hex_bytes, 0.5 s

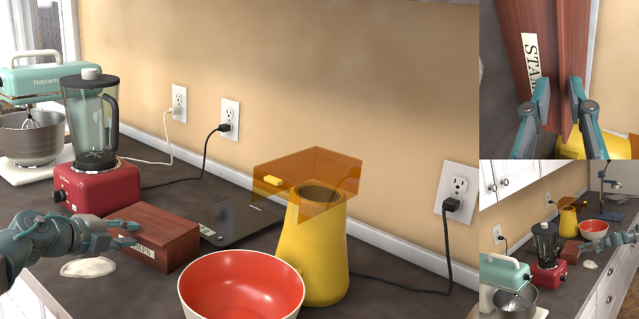R -206 483 828, 55 37 75, 22 -93 30, 21. Camera 555, 1 35 94, 100 -4 0

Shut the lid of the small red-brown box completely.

8068266017F67FF7FD55A
